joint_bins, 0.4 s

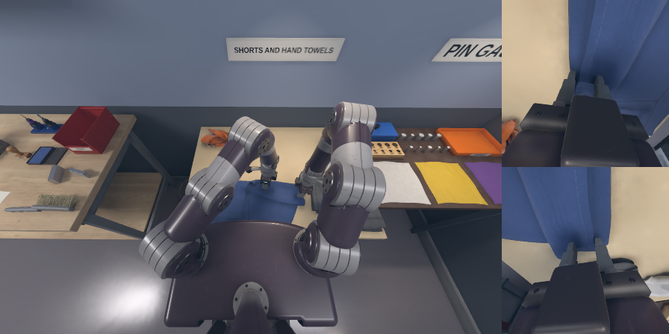R joints 12 40 28 112 2 0 -96, 354 -252 835, 0 0 -100, 99 -14 0, 36. L joints -38 68 -11 102 0 21 -66, 400 -79 835, 0 0 -100, -97 24 0, 38. Torso joints 759. Base. Head 0 58. Camera 12 -2 1621, 53 0 -85, 0 -100 0

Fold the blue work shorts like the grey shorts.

128 125 148 110 127 129 129 99 128 135 128 123 128 126 128 94 130 128 128 128 128 128
